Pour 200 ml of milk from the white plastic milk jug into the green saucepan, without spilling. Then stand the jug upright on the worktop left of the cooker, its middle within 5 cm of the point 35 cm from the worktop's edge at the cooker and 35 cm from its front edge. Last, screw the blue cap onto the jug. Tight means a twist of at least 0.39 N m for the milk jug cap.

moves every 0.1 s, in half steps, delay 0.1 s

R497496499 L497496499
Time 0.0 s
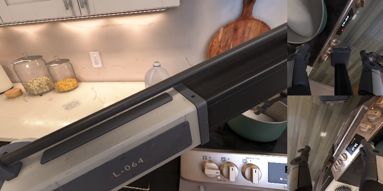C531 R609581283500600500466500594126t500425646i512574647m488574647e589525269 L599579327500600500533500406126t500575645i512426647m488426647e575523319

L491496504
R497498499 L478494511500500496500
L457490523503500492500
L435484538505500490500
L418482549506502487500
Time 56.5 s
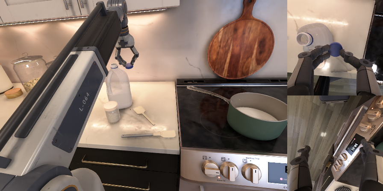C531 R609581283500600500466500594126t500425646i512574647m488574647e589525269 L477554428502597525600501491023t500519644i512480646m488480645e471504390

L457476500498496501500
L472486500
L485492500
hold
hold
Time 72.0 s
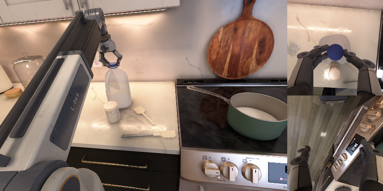C531 R609581283500600500466500594126t500425646i512574647m488574647e589525269 L456558438506593537599500483033t500527645i512477646m488477646e451511392

L496510500498536501500
L496512500498536501500
L496512500498532501500
L496510501498520501500
hold
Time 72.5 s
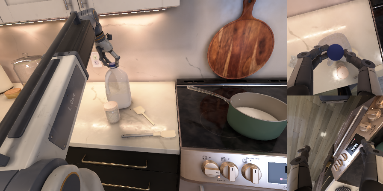C531 R609581283500600500466500594126t500425646i512574647m488574647e589525269 L456559438517593533588501453033t500527645i512477646m488477646e445510394

L497512499
hold
L498498501500500500500t500475490i500520493m500519494
L497496499t500491498i500507499m500507499
Lt500501500i500499500m500499500
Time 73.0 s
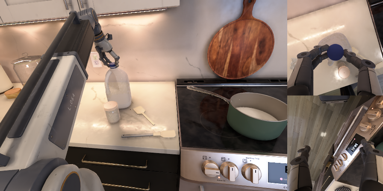C531 R609581283500600500466500594126t500425646i512574647m488574647e589525269 L456558438518593533586500450033t500527645i512477646m488477646e445510395

L499496496t500502500i500498500m500498500
Lt500503500i500497500m500497500
Lt500503500i500496500m500496500
Lt500509500i500488500m500489500
L499496498499490498500t500507500i500490500
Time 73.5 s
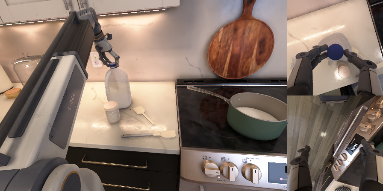C531 R608581283500600500466500594126t500425646i512574647m488574647e589525269 L456558438518593533586501450040t500531645i512474647m488474646e445510394

L501496497499480498500t500504500m500493500
L501494497500472500500t500501500
L500494496500466500500
L500494496500462500500
L501496497500462500500
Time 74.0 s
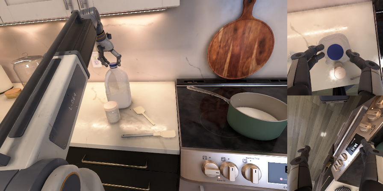C531 R609581283500600500466500594126t500425646i512574647m488574647e589525269 L456558438512593535595500468056t500537645i512464647m488465646e448510393

L503496497500462500500
L501498497500462500500
L501498497500464500500
L501498497500464500500
L501496497501462502500
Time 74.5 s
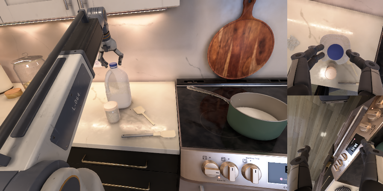C531 R609581283500600500466500594126t500425646i512574647m488574647e589525269 L456558438500593537600499503056t500537645i512464647m488465646e455510392

L501496497501462502500
L501496497500462500500
L501498497500464500500
L502498499500464500500
L502498499500462500500
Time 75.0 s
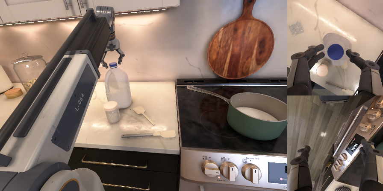C531 R608581283500600500466500594126t500425646i512574647m488574647e589525269 L456558438486593535593500537056t500537645i512464647m488465646e462509393

L501496497500462500500
L501496497500464500500
L499498498500470500500
L499498498500476500500
L501498497500486500500
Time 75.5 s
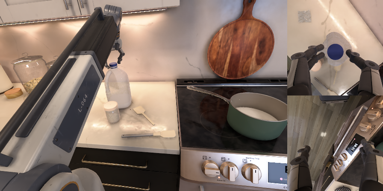C531 R609581283500600500466500594126t500425646i512574647m488574647e589525269 L456558438476593528576500565056t500537645i512464647m488465646e467509397

hold
L499496498
hold
hold
hold
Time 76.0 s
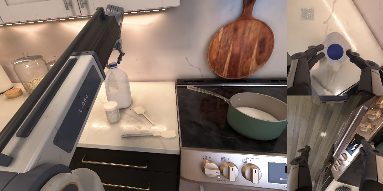C531 R609581283500600500466500594126t500425646i512574647m488574647e589525269 L457558438474593527571500570056t500537645i512464647m488465646e468509398

L499498496
hold
L499498498
L499498498
hold
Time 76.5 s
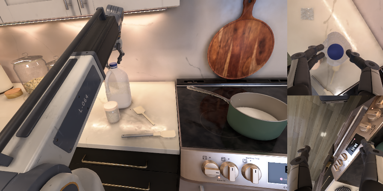C531 R609581283500600500466500594126t500425646i512574647m488574647e589525269 L457558438474593527571500570056t500537645i512464647m488465646e468509398

hold
L497498497t500495500i500505500m500505500
L497498497501498502500
Li500505500
Lt500495500i500505500m500505500
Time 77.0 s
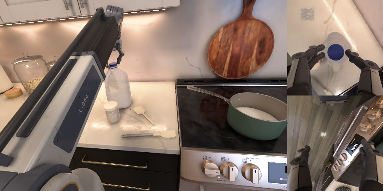C531 R609581283500600500466500594126t500425646i512574647m488574647e589525269 L456558438474593527571500570050t500534645i512467647m488467646e468510398

Lt500495500i500506500m500505500
Li500506500m500505500
Lt500501500i500506500m500505500
Li500506500m500505500
Li500506500m500505500
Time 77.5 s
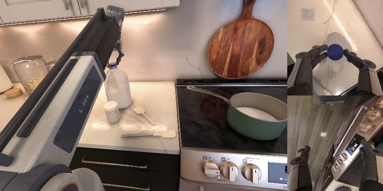C531 R609581283500600500466500594126t500425646i512574647m488574647e589525269 L456558438473593527571500571039t500530645i512474647m488474646e469510398

Lt500494499i500505499m500504499
Lt500480494i500513495m500512496
Lt500469488i500521491m500520492
Lt500467486i500524490m500523491
L499496496t500467486i500525490m500524491
